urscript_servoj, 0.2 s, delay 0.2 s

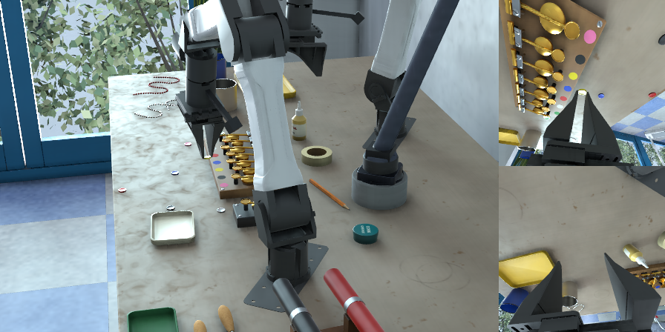R joints -8 -12 116 74 87 -42, 251 -348 115, 5 5 -100, -56 83 1, 75. L joints 44 22 92 53 90 -1, 331 39 55, 15 -15 -98, 71 71 0, 14. Camera -344 1312 705, 38 -82 -43, -91 -41 -3
servoj([-0.1414, -0.2026, 2.0212, 1.2831, 1.5194, -0.7332]) # right
rq_move(2) # right
servoj([0.7685, 0.3859, 1.6092, 0.9303, 1.5707, -0.0172]) # left
rq_move(207) # left

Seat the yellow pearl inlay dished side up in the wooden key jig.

servoj([0.8487, 0.4897, 1.4350, 1.1513, 1.5728, -0.0079]) # left
rq_move(213) # left
